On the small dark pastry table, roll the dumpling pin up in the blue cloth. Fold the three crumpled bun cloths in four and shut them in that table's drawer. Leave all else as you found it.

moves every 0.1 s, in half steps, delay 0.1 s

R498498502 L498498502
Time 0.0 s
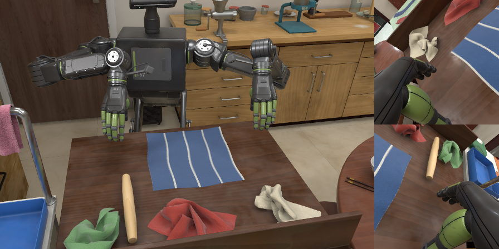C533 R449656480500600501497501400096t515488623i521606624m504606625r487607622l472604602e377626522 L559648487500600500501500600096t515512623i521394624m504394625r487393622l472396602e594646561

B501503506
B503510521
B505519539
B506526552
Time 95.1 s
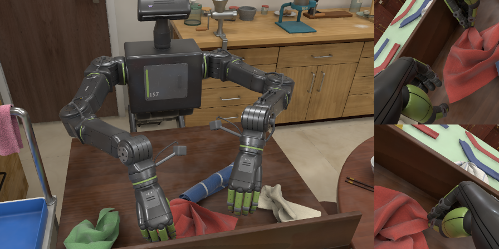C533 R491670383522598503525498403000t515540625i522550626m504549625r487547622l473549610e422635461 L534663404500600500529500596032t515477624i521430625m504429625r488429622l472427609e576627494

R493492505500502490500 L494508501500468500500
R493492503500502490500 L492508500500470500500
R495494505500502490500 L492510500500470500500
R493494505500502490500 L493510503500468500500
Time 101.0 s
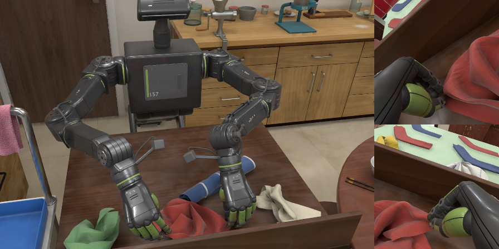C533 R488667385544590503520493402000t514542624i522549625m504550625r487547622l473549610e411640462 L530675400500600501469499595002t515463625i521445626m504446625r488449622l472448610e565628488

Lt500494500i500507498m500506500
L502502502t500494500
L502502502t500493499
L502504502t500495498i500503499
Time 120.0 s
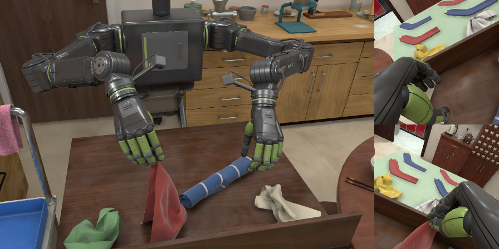C533 R484615391535592484519477404000t514542624i522549625m504549625r487547622l473549610e403601464 L541635415475597495480500598044t515483624i521424625m504424625r487423622l472421609e590602504

R491454527489500504500 L502496531497502514500
R492454529491500504500 L500498531497500514500
R489454533491502504500 L498498532497500514500e523508529
R491454535489502504500 L498498532497500514500e523502529
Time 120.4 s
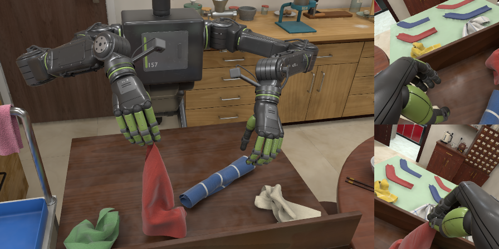C533 R482605397532592477519470406000t514542625i522549625m504549625r487547622l473549610e400596465 L541635422465593492480501598044t515483624i521424625m504424625r487423622l472421609e596605511

R489456535489502504500 L497500534499500514500
R489460536491502504500 L497500534499500514500
R491458537491502504500 L496496532497500514500
R492464539491502506500 L495502534497500514500
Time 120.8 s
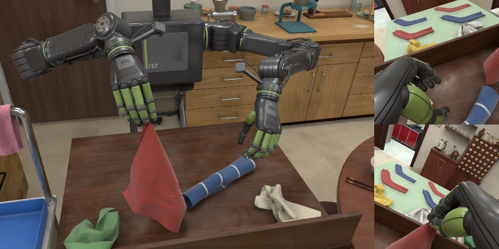C533 R480596404529591470518464409000t514542624i522549625m504549625r487547622l473549610e397593467 L540635428456589491480500598044t515483624i521424625m504424625r487423622l472421609e601606518

R490466541489502504500 L495502534497500514500
R490468541489502504500 L495502534497500514500
R491472543491502502500 L495502536497500514500
R491476545493502503500 L495502536497502514500
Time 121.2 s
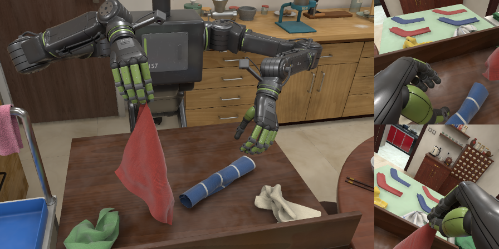C533 R479590412525589462518457411000t514542624i522549625m504549625r487547622l473549610e394589469 L539636435447584489480500598044t515483624i521424625m504424625r487423622l472421609e605608525

R491476547494502501500 L495504538497502514500
R491478547494500501500 L495504536497500514500
R489480545494500501500 L495504534498500512500
R490484541494502501500 L494504529498500512500
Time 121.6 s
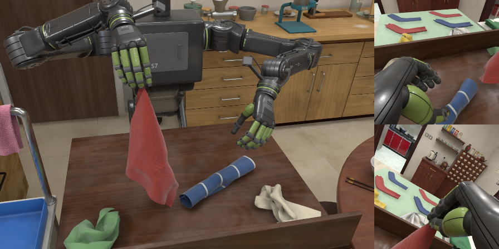C533 R477585421524587457517453414000t514542624i522549625m504549625r487547622l473549610e391587471 L538637443439578487480500598044t515483624i521424625m504424625r487423622l472421609e608610533

R493490533496502501500 L495504525498500510500
R495492525496500501500 L496502520
R495496513 L498500510500500502500
R497498505
